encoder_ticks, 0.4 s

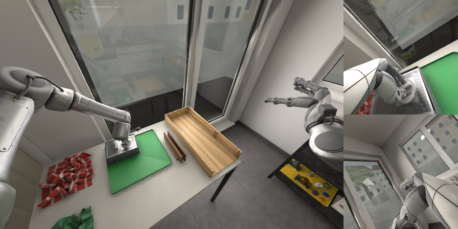R joints -14 131 -23 144 -27 -80 -146, 523 -396 513, 94 29 -17, 34 -87 37, 104, tips 9 -10 133, 25 112 135, 7 113 135, -11 113 131. L joints 90 49 -122 93 -128 57 -54, 637 297 87, 3 1 -100, -77 -64 -3, 7, tips 16 -36 134, 27 -59 135, 6 -60 135, -11 -46 60. Torso joints 791. Base. Camera 137 -2 721, 77 0 -63, 0 -100 0
1883,3536,1788,3688,1740,1139,391,104,9,-10,133,25,112,135,7,113,135,-11,113,131,3074,2600,659,3106,590,2699,1438,7,16,-36,134,27,-59,135,6,-60,135,-11,-46,60,791,0,0,2048

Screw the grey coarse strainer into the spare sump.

1876,3535,1798,3683,1745,1143,390,104,9,-10,133,25,112,135,7,113,135,-11,113,131,3039,2713,655,3106,387,2267,1019,0,19,-66,122,23,-44,129,6,-48,128,-11,-46,61,790,0,0,2048
